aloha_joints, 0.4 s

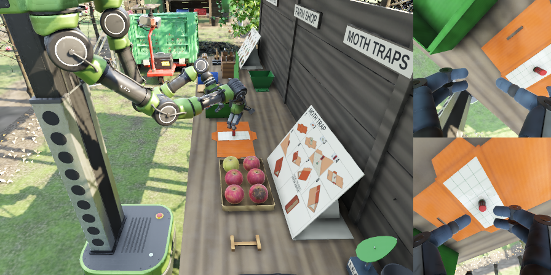R joints -31 38 59 25 -69 146, 601 161 55, -13 0 -99, -43 -90 5, 35, tips 0 -27 130, 12 26 131, -12 25 131. L joints 13 3 118 30 -96 130, 491 271 92, 0 7 -100, 70 -71 -5, 43, tips 0 31 129, 12 -30 131, -12 -30 131. Torso joints 626. Base. Camera 509 -1011 732, -4 85 -53, 100 2 -3
[0.231, 0.047, 2.067, 0.524, -1.683, 2.272, 0.34, 0.000, 0.031, 0.129, 0.012, -0.030, 0.131, -0.012, -0.030, 0.131, -0.550, 0.664, 1.033, 0.444, -1.205, 2.556, 0.28, 0.000, -0.027, 0.130, 0.012, 0.026, 0.131, -0.012, 0.025, 0.131, 0.626, 0.000, 0.000, 0.000]

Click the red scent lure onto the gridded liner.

[0.231, 0.048, 2.066, 0.524, -1.682, 2.271, 0.35, 0.000, 0.031, 0.129, 0.012, -0.030, 0.131, -0.012, -0.030, 0.131, -0.538, 0.491, 1.337, 0.373, -1.284, 2.553, 0.62, 0.000, -0.049, 0.146, 0.012, 0.048, 0.146, -0.012, 0.048, 0.146, 0.626, 0.000, 0.000, 0.000]
